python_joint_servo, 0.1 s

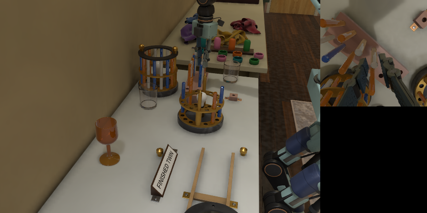R joints 17 36 -4 92 3 52 -79, 534 -180 141, 0 0 -100, -84 54 0, 26. Torso joints 322. Base. Camera 371 1114 669, 23 -83 -51, -96 -27 0
arm.servo_j([0.300, 0.625, -0.062, 1.608, 0.047, 0.912, -1.374])
arm.gripper.move(0.026)
torso.move(0.322)
base.move(0.000, 0.000, 0.000)

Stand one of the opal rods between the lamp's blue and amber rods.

arm.servo_j([0.296, 0.644, -0.061, 1.627, 0.044, 0.869, -1.368])
